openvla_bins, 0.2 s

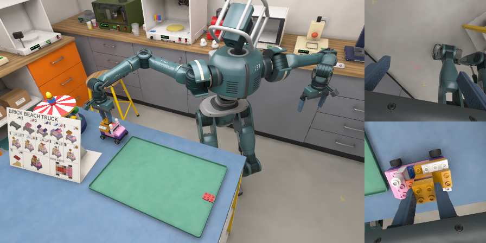R -401 -13 1238, 5 76 65, -90 -24 35, 30. L 659 -75 1194, 6 76 65, -96 21 -16, 110. Base. Camera 906, -5 -75 -66

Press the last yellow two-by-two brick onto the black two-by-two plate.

128 131 130 128 128 128 45 128 128 128 128 128 128 255 128 128 128
